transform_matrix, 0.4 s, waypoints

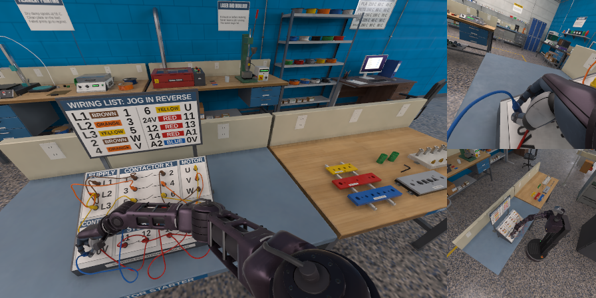R 593 90 91, -6 45 -89, 83 52 21, 3, tips 11 28 104, 14 51 105, 6 35 57, -8 35 51, -18 34 46. Base. Head -43 35. Camera 114 -62 669, 60 -56 -58, -69 -73 0
matrix: -0.556 0.829 -0.061 0.593 0.724 0.520 0.453 0.090 0.407 0.208 -0.889 0.091; gripper: 0.003; thumb: 0.011 0.028 0.104; index: 0.014 0.051 0.105; middle: 0.006 0.035 0.057; ring: -0.008 0.035 0.051; little: -0.018 0.034 0.046
base: 0.000 0.000 0.000
head: -0.755 0.612

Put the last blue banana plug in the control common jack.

matrix: -0.621 0.782 0.054 0.585 0.761 0.584 0.282 0.096 0.189 0.216 -0.958 0.106; gripper: 0.015; thumb: 0.013 0.019 0.105; index: 0.012 0.059 0.105; middle: 0.005 0.037 0.064; ring: -0.009 0.034 0.056; little: -0.018 0.033 0.049
head: -0.752 0.613
